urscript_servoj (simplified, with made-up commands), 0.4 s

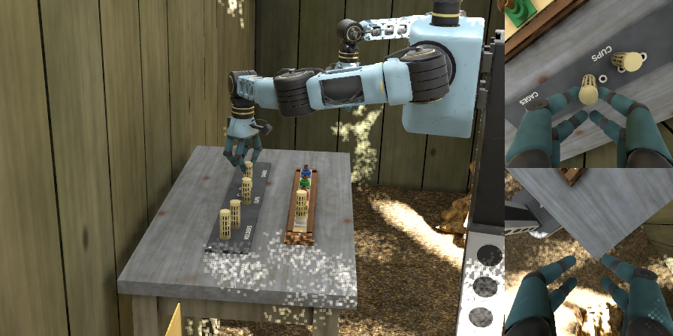R joints 92 98 -96 129 -93 87 -119, 339 -382 178, 0 0 -100, 86 -50 0, 34, tips 18 -25 131, 19 25 131, -19 25 131, -19 -26 131. L joints 77 3 -89 56 -101 82 124, 542 -7 89, 0 0 -100, 34 94 0, 19, tips 19 17 130, 19 -18 131, -19 -9 128, -19 8 128. Torso joints 790. Base. Camera -30 1675 734, 29 -89 -35, -95 -31 1
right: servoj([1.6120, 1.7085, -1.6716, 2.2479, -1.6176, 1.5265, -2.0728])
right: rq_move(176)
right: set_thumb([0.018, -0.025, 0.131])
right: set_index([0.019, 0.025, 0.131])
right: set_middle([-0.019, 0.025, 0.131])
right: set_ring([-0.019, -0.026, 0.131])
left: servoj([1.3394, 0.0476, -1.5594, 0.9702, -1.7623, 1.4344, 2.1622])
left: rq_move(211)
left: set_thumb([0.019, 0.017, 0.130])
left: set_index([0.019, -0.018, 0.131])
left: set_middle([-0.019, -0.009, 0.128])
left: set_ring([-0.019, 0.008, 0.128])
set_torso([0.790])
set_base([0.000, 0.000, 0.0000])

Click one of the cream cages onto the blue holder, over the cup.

right: servoj([1.6119, 1.7094, -1.6718, 2.2474, -1.6176, 1.5260, -2.0740])
right: rq_move(175)
right: set_ring([-0.019, -0.025, 0.131])
left: servoj([1.4067, -0.0140, -1.5307, 1.1401, -1.7394, 1.5332, 2.3828])
left: rq_move(244)
left: set_thumb([0.019, 0.011, 0.129])
left: set_index([0.019, -0.009, 0.128])
left: set_ring([-0.019, 0.009, 0.128])
set_base([0.000, 0.000, -0.0001])
